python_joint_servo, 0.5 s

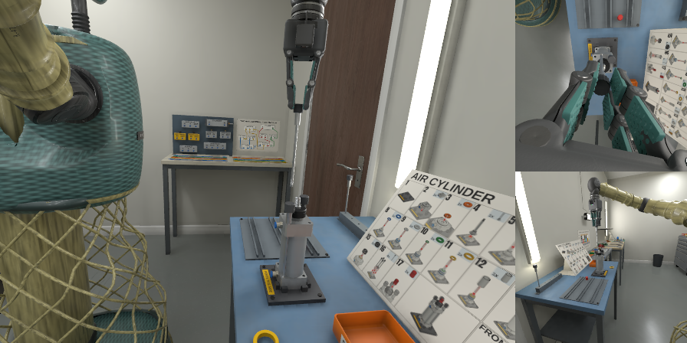R joints 129 64 70 111 111 99 -25, 634 -361 416, 0 0 -100, 94 -33 0, 17. Torso joints 712. Base. Camera 471 -862 376, 16 96 -22, 99 -15 6
arm.servo_j([2.254, 1.112, 1.218, 1.935, 1.937, 1.724, -0.439])
arm.gripper.move(0.017)
torso.move(0.712)
base.move(0.000, 0.000, 0.000)

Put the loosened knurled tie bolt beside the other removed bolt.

arm.servo_j([2.149, 0.892, 1.221, 1.779, 1.940, 1.613, -0.527])
arm.gripper.move(0.010)
